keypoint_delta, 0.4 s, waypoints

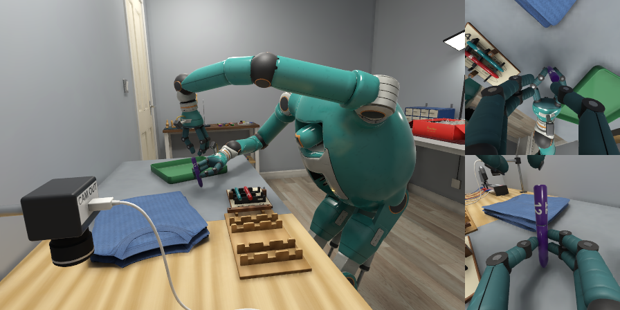R -138 302 1048, -56 25 -79, -81 0 58, 11, tips 0 -14 145, 12 14 147, -12 14 147. L -137 198 1011, 9 99 13, -82 0 57, 24, tips 0 21 145, 12 -21 147, -12 -20 147. Base. Camera 365, -1 21 98, 100 4 0

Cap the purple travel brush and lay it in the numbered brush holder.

R500512501490499505508499493t500515493i500487495m500485494 L495526500497500503504500498t500500500i500500500m500500500 B499501500
